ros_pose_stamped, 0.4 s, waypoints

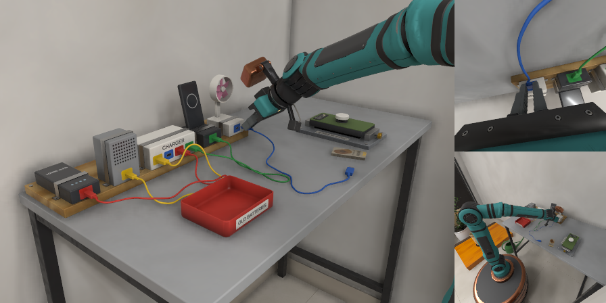R 653 -363 57, 71 -9 -70, 13 99 0, 12. Camera 131 576 431, 49 -78 -39, -85 -53 0
pose: {position: {x: 0.6527, y: -0.3627, z: 0.0573}, orientation: {x: 0.061, y: 0.920, z: -0.026, w: 0.386}}
gripper: {position: 0.0118}

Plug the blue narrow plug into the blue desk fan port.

pose: {position: {x: 0.6549, y: -0.3621, z: 0.0498}, orientation: {x: 0.062, y: 0.920, z: -0.027, w: 0.385}}
gripper: {position: 0.0000}
